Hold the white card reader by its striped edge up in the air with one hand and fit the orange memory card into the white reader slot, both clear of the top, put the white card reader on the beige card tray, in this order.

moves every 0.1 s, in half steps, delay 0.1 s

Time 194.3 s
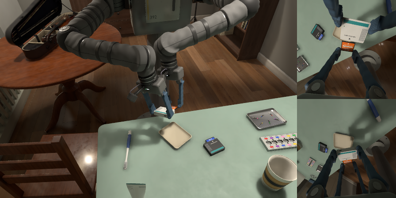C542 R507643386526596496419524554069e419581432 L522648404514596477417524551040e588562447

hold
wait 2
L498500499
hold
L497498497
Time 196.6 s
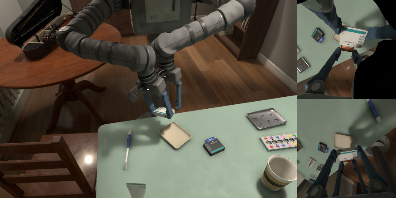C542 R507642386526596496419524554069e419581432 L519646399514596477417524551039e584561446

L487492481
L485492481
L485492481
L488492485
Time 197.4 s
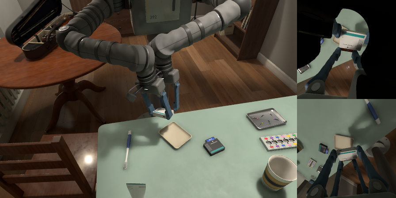C542 R506642385526597495419524554069e419581432 L517646397515597478417524550039e581561445

L510502514
hold
L504502507
hold
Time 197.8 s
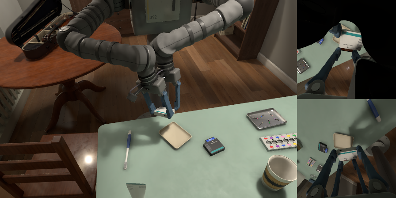C542 R507642386526596496419524554069e419581432 L518646398514596477417524550039e583561446

hold
L500500500500500500517
L499500498
hold
hold
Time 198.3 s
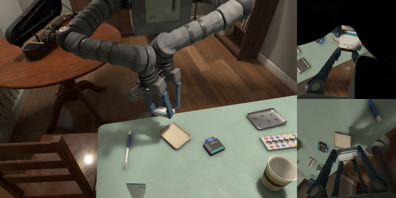C542 R507643386526596497419524554069e419581432 L519646399514596477417524550044e583561446

hold
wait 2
R498500494502502499500 L513492517
R496500486506506500500 L530486536
R501506481514510498500 L558480557e574480516
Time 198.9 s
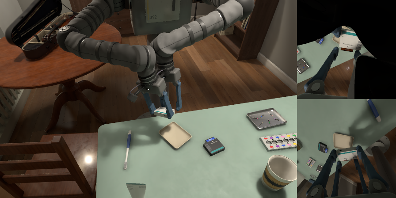C542 R507643386526596496419524554069e419581432 L519646399514596477417524550056e584561446

R511512479522516496500 L582478569e602478525
R519524478526520495500 L600476575499500502500e621478534
R526534483526520497500 L611478574497502503500e630478546
R529540484524520498500 L616480571497502505500
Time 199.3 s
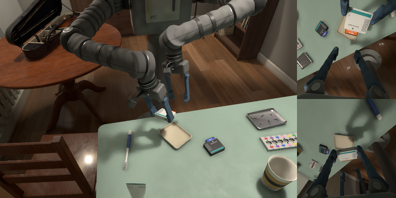C542 R508644383528596504424519562069e424582430 L530642408513596476417524550056e597557449

R530544488522518498500 L619482568
R529546490522516498500 L621482566499502504500
R527548493520514499500 L623484565499502502500
R526550495518514499500 L624486563497502503500
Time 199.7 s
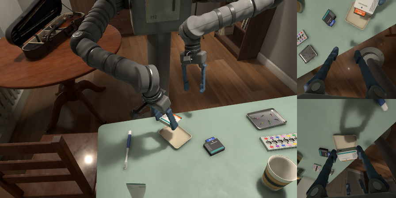C542 R513651381529595514431511571069e433586428 L548639419511596474417523551056e618554459

R522550496518514499500 L623486561497500505500
R516554498516512500500 L625486558495500505500e621506623
R512552499515510500500 L620488555495502505500
R508546500 L605490547495502505500
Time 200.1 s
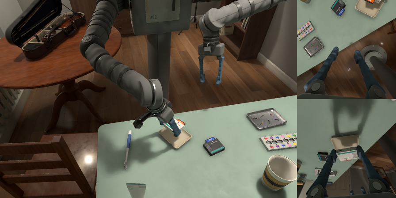C542 R516659380531593522436503577069e441590428 L567637429508596471417522551056e638553475

R504538499504504501500 L582492536495502505500
R502524499 L552494524
L526498514
L510500506498500501500
